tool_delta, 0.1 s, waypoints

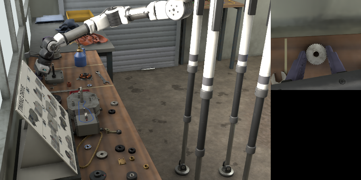R -509 672 1452, -43 88 -20, -43 0 90, 41. Base. Camera 690, 0 43 90, 100 0 0

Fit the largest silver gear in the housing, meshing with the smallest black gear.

R500500500500500500489 B500500500
